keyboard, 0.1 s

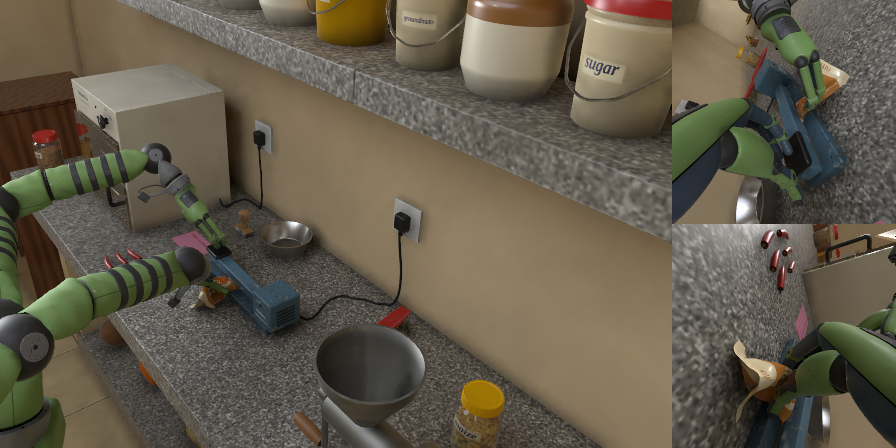R -253 899 1187, 49 77 42, -65 0 76, 9, tips 15 24 146, 23 48 144, 7 48 144. L -293 842 1325, 36 90 23, -61 5 79, 43, tips 15 -12 146, 23 -70 144, 6 -70 144. Camera 932, 2 51 86, 100 -3 0

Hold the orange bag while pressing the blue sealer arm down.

R> x2
